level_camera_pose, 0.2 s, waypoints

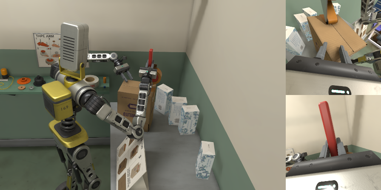R 110 863 1657, 17 -35 92, 98 -2 -19, 22. L -31 1058 1743, 58 48 -66, -75 1 -66, 40. Base. Camera 1400, 4 56 83, 100 -7 0
R527716664517465592598498481022 L492765686558548434425501434040 B500500500

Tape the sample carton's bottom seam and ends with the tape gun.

R528717665517466593598497481000 L492768686557550435425500434040
